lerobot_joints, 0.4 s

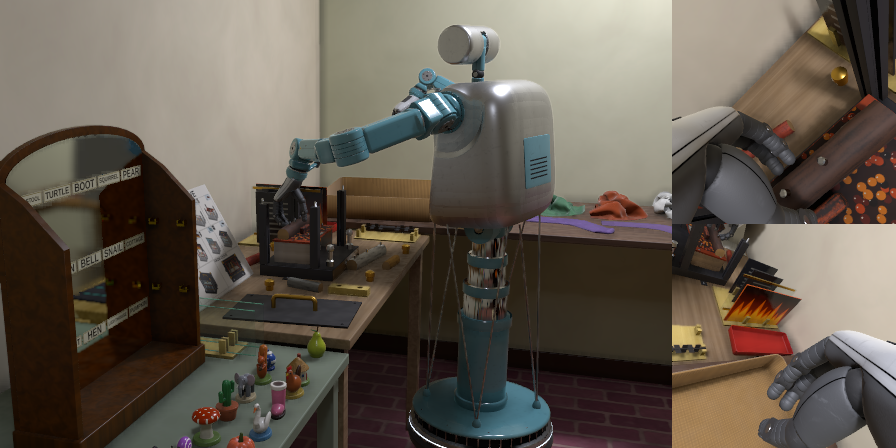R joints 79 53 -47 80 97 -87 -37, 542 -316 353, 0 0 -100, 50 87 0, 18, tips 15 30 124, 24 63 125, 6 63 125. L joints 50 71 -56 102 60 -73 54, 448 412 139, -31 -12 -94, -87 -36 33, 47, tips 15 -16 124, 24 -78 125, 6 -78 125. Torso joints 327. Base. Camera -1096 2126 644, 61 -76 -22, -78 -63 0
{"right_j1.pos": 78.5, "right_j2.pos": 53.3, "right_j3.pos": -46.8, "right_j4.pos": 79.9, "right_j5.pos": 96.7, "right_j6.pos": -86.6, "right_j7.pos": -36.7, "right_grip.pos": 19, "right_thumb_x.pos": 14.9, "right_thumb_y.pos": 30.2, "right_thumb_z.pos": 124.2, "right_index_x.pos": 24.1, "right_index_y.pos": 63.3, "right_index_z.pos": 125.4, "right_middle_x.pos": 6.3, "right_middle_y.pos": 63.2, "right_middle_z.pos": 125.2, "left_j1.pos": 50.3, "left_j2.pos": 70.6, "left_j3.pos": -55.9, "left_j4.pos": 102.2, "left_j5.pos": 59.8, "left_j6.pos": -72.8, "left_j7.pos": 53.6, "left_grip.pos": 48, "left_thumb_x.pos": 15.2, "left_thumb_y.pos": -16.4, "left_thumb_z.pos": 124.2, "left_index_x.pos": 24.0, "left_index_y.pos": -77.7, "left_index_z.pos": 125.3, "left_middle_x.pos": 6.4, "left_middle_y.pos": -78.1, "left_middle_z.pos": 125.4, "t1.pos": 326.9, "forward.pos": 0.0, "left.pos": 0.0, "turn_left.pos": 0.0}

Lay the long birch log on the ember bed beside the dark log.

{"right_j1.pos": 78.6, "right_j2.pos": 53.2, "right_j3.pos": -46.8, "right_j4.pos": 79.8, "right_j5.pos": 96.6, "right_j6.pos": -86.6, "right_j7.pos": -36.7, "right_grip.pos": 19, "right_thumb_x.pos": 14.8, "right_thumb_y.pos": 30.5, "right_thumb_z.pos": 124.6, "right_index_x.pos": 24.2, "right_index_y.pos": 63.5, "right_index_z.pos": 125.4, "right_middle_x.pos": 6.3, "right_middle_y.pos": 63.4, "right_middle_z.pos": 125.2, "left_j1.pos": 52.7, "left_j2.pos": 75.5, "left_j3.pos": -53.3, "left_j4.pos": 109.1, "left_j5.pos": 67.3, "left_j6.pos": -74.0, "left_j7.pos": 39.2, "left_grip.pos": 45, "left_thumb_x.pos": 15.4, "left_thumb_y.pos": -18.1, "left_thumb_z.pos": 124.2, "left_index_x.pos": 24.0, "left_index_y.pos": -75.2, "left_index_z.pos": 125.3, "left_middle_x.pos": 6.3, "left_middle_y.pos": -75.6, "left_middle_z.pos": 125.4, "t1.pos": 326.9, "forward.pos": 0.0, "left.pos": 0.0, "turn_left.pos": 0.0}
